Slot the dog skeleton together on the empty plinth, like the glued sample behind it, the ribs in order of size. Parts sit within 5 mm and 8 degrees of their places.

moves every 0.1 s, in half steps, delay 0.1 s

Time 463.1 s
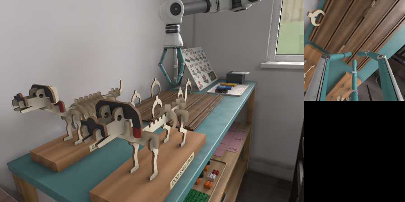C517 R521546474501600500591499458022t500482700i515509699m485509699e603458506

R549528641501512502500
R548530639503512500500
R545530632502512499500
R542534621500510500500
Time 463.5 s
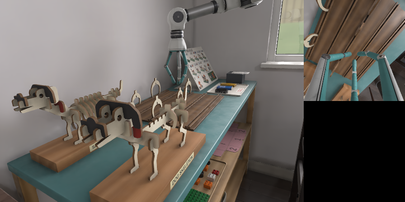C517 R528551497500600499588500452022t500482700i515509699m485509699e614455508

R534534595
R525534566501504502500
R515524536
hold
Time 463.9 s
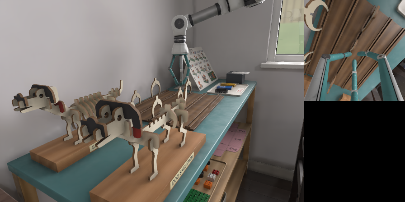C517 R534557514500600499586499449022t500482700i515509699m485509699e618454508

hold
hold
hold
hold
hold
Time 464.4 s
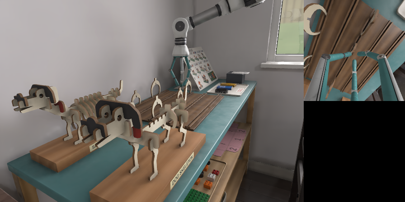C517 R534559517500600500586500448022t500482700i515509699m485509699e618454508

hold
R500496497
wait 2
R497498500
R495500504
R495504504
R497508502
